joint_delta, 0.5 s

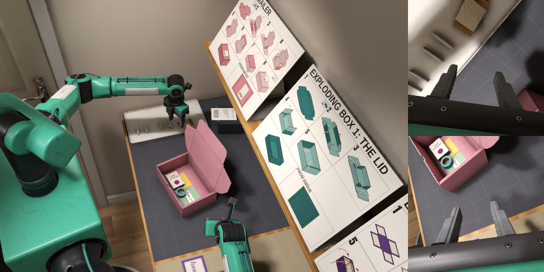R joints 69 50 -92 118 76 -41 3, 499 -81 162, 15 62 -77, 90 -40 -15, 45. L joints 45 56 -50 86 67 -88 40, 598 453 101, -1 0 -100, 32 -95 0, 57. Torso joints 732. Base. Camera 141 -590 1335, 32 56 -76, 89 -46 4

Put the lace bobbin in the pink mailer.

R500501500502498500502500 L570434472301489529144500 B500500500
